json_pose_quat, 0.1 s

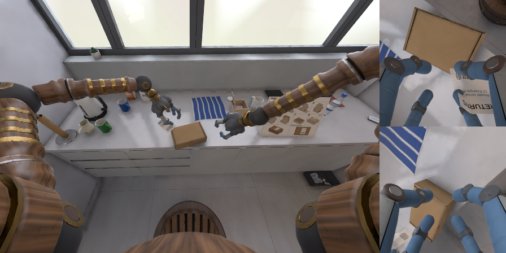R 613 -214 181, 43 32 -84, -90 22 -38, 53, tips 0 -36 179, 36 0 179, 0 36 179, -36 0 179. L 670 113 208, 1 -41 -91, -99 11 -6, 60, tips 0 40 179, 40 0 179, 0 -39 179, -40 0 179. Base. Head 0 52. Camera 113 0 828, 62 0 -79, 0 -100 0
{"right": {"position": [0.613, -0.214, 0.181], "rotation": [0.278, -0.623, 0.731, -0.020], "gripper": 0.053, "thumb": [0.000, -0.036, 0.179], "index": [0.036, 0.000, 0.179], "middle": [0.000, 0.036, 0.179], "ring": [-0.036, 0.000, 0.179]}, "left": {"position": [0.670, 0.113, 0.208], "rotation": [0.137, 0.646, -0.734, 0.162], "gripper": 0.060, "thumb": [0.000, 0.040, 0.179], "index": [0.040, 0.000, 0.179], "middle": [0.000, -0.039, 0.179], "ring": [-0.040, 0.000, 0.179]}, "base": [0.000, 0.000, 0.000], "head": [-0.001, 0.900]}

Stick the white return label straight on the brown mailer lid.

{"right": {"middle": [0.000, 0.036, 0.178], "ring": [-0.035, 0.000, 0.179]}, "left": {"position": [0.675, 0.098, 0.207], "rotation": [0.150, 0.698, -0.681, 0.160], "middle": [0.000, -0.040, 0.178]}}
